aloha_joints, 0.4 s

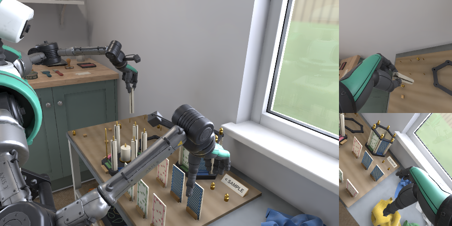R joints 14 65 20 102 84 -85 -21, 469 -438 237, 0 2 -100, 89 46 1, 96, tips 15 -12 123, 21 106 124, 4 106 125, -13 107 122, -28 104 102. L joints 102 56 -85 107 57 -94 84, 557 261 254, 1 0 -100, -80 -60 -1, 6, tips 15 -33 124, 16 -63 125, 7 -44 64, -9 -41 57, -20 -38 56. Torso joints 232. Base. Camera 119 -873 637, 46 80 -38, 87 -48 4
[1.780, 0.975, -1.485, 1.868, 0.996, -1.649, 1.470, 0.06, 0.015, -0.033, 0.124, 0.016, -0.063, 0.125, 0.007, -0.044, 0.064, -0.009, -0.041, 0.057, -0.020, -0.038, 0.056, 0.249, 1.142, 0.349, 1.778, 1.460, -1.477, -0.358, 1.00, 0.015, -0.012, 0.123, 0.021, 0.106, 0.124, 0.004, 0.106, 0.125, -0.013, 0.107, 0.122, -0.028, 0.104, 0.102, 0.232, 0.000, 0.000, 0.000]

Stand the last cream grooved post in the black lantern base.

[1.930, 0.822, -1.535, 2.004, 1.168, -1.927, 1.859, 0.00, 0.017, -0.051, 0.118, 0.018, -0.047, 0.119, 0.007, -0.044, 0.064, -0.009, -0.041, 0.057, -0.020, -0.039, 0.056, 0.248, 1.141, 0.349, 1.778, 1.460, -1.477, -0.359, 1.00, 0.015, -0.012, 0.123, 0.021, 0.106, 0.124, 0.004, 0.106, 0.125, -0.013, 0.107, 0.122, -0.028, 0.104, 0.102, 0.232, 0.000, 0.000, 0.000]
